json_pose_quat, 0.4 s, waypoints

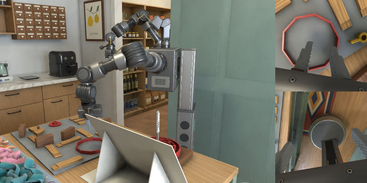R 453 -12 355, 0 0 -100, 0 -100 0, 110. L 289 627 123, 3 -33 -94, -95 -30 7, 32. Base. Camera -241 1643 563, 27 -94 -22, -96 -28 0
{"right": {"position": [0.453, -0.012, 0.355], "rotation": [0.000, -1.000, -0.001, -0.002], "gripper": 0.110}, "left": {"position": [0.289, 0.627, 0.123], "rotation": [0.128, 0.798, -0.578, 0.112], "gripper": 0.032}, "base": [0.000, 0.000, 0.000]}

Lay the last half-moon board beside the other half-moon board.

{"right": {"position": [0.453, -0.012, 0.354]}, "left": {"position": [0.444, 0.591, 0.102], "rotation": [0.066, 0.900, -0.391, 0.183]}}
